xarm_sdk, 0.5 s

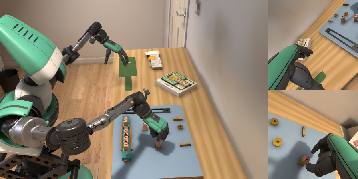R 628 -136 89, -1 1 -100, 92 -40 -1, 16, tips 15 25 125, 15 68 125, 6 43 74, -10 41 66, -21 39 60. L 435 316 230, 1 0 -100, -97 25 0, 96, tips 15 12 123, 21 -106 124, 4 -106 125, -13 -107 122, -28 -104 102. Base. Camera 511 -934 899, 2 83 -56, 100 -4 -3
right.set_servo_cartesian([627.8, -135.9, 89.4, -179.4, -0.3, 66.6])
right.set_gripper_position(138)
right.move_thumb(15.1, 25.2, 124.8)
right.move_index(15.2, 68.3, 125.4)
right.move_middle(6.3, 43.2, 73.8)
right.move_ring(-9.5, 40.7, 65.6)
right.move_little(-21.1, 38.8, 59.9)
left.set_servo_cartesian([434.8, 316.3, 230.0, -179.8, 0.3, -104.6])
left.set_gripper_position(850)
left.move_thumb(15.1, 12.0, 123.1)
left.move_index(21.1, -105.7, 124.2)
left.move_middle(4.0, -106.2, 125.3)
left.move_ring(-12.5, -106.9, 121.5)
left.move_little(-28.1, -104.4, 102.2)
base.move(0.0, 0.0, 0.0)

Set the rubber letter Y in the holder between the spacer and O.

right.set_servo_cartesian([629.0, -136.5, 86.8, -179.7, -0.5, 66.4])
right.move_thumb(15.2, 25.2, 124.8)
right.move_index(15.0, 67.3, 125.4)
right.move_middle(6.2, 43.3, 74.0)
right.move_little(-21.4, 39.2, 59.7)
left.set_servo_cartesian([434.5, 316.3, 230.6, -179.8, 0.3, -104.6])
base.move(0.2, 0.0, 0.0)
